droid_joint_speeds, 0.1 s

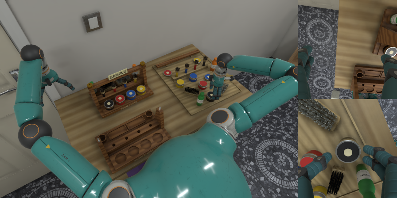R joints 94 133 -80 127 -74 71 50, 313 -481 65, 0 -1 -100, -83 56 -1, 60, tips 0 -39 146, 12 37 147, -12 38 147. L joints 130 54 -76 51 -81 107 -63, 645 238 225, 0 0 -100, 0 -100 0, 126, tips 0 75 145, 12 -74 147, -12 -74 147. Torso joints 366. Base. Camera -68 218 924, 51 -35 -79, -58 -82 -1

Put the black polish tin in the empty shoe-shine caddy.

[0.19, -0.04, -0.21, 0.01, -0.10, 0.02, 0.04, 0.52, 0.000, 0.000, 0.000, 0.000, 0.000, 0.000, 0.000, 0.000, 0.000, 0.00, 0.00, 0.00, 0.00, 0.00, 0.00, 0.00, 0.00, 0.000, 0.000, 0.000, 0.000, 0.000, 0.000, 0.000, 0.000, 0.000, 0.001, 0.000, 0.000, 0.00]
